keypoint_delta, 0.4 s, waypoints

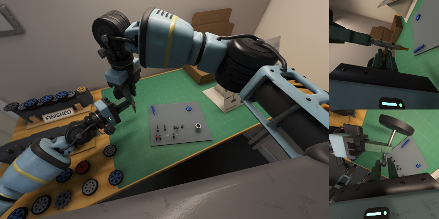R -122 318 329, -1 100 -1, 39 1 92, 19. L -140 366 354, 70 0 72, 0 100 0, 13. Base. Head -11 50. Camera 1344, 0 77 64, 100 0 0

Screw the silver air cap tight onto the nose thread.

R500500499499500512501499491 L500499499500485501500511500 B500500500 E500500
